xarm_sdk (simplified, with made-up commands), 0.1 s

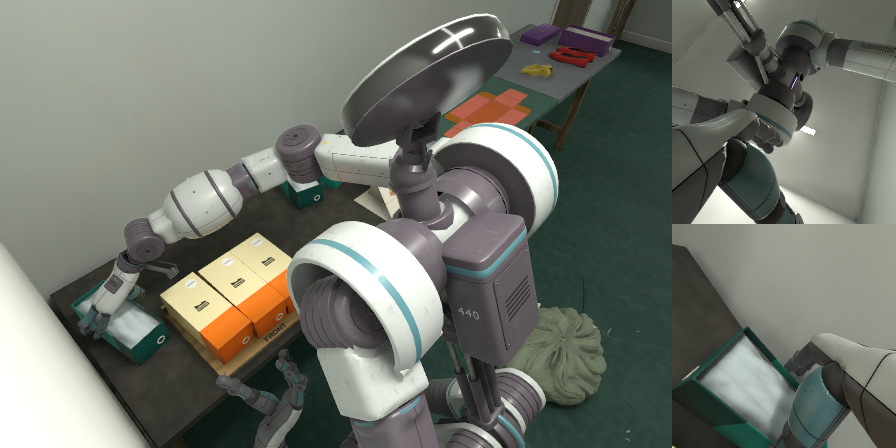R 719 394 87, 35 6 -93, -17 98 0, 119, tips 21 -16 150, 29 128 154, 5 133 153. L 215 306 305, 56 15 82, 60 61 -52, 119, tips 21 14 152, 30 -130 154, 6 -130 154. Base. Camera -184 508 1100, 49 -52 -70, -73 -69 0
right.set_servo_cartesian([718.9, 393.7, 87.4, -179.8, 20.9, -169.9])
right.set_gripper_position(850)
right.move_thumb(21.3, -16.2, 150.0)
right.move_index(29.5, 127.6, 154.1)
right.move_middle(5.4, 133.3, 152.9)
left.set_servo_cartesian([214.9, 306.0, 304.6, -32.7, 14.2, -53.6])
left.set_gripper_position(850)
left.move_thumb(21.4, 13.6, 151.9)
left.move_index(29.9, -129.7, 153.6)
left.move_middle(5.8, -130.2, 154.5)
base.move(0.0, 0.0, 0.0)

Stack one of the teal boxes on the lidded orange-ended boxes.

right.set_servo_cartesian([719.7, 393.4, 76.0, -179.7, 21.5, -169.8])
right.move_thumb(21.5, -16.7, 150.5)
right.move_index(29.8, 133.3, 151.6)
left.set_servo_cartesian([215.1, 305.9, 305.1, -32.6, 14.2, -53.5])
left.move_thumb(21.3, 13.5, 151.9)
left.move_index(29.9, -129.5, 153.6)
left.move_middle(5.8, -130.1, 154.5)
base.move(0.1, 0.0, 0.0)
